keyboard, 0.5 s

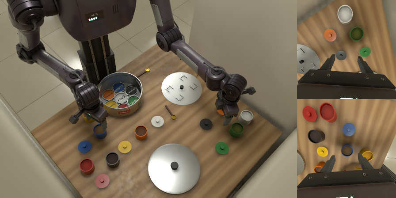R -215 1037 568, 0 100 0, -83 0 56, 72. L 310 1035 601, 0 100 0, 19 0 -98, 72. Base. Camera 2016, 0 84 55, 100 0 0

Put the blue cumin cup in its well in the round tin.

R> a1 f49 w6 L> d1 s1
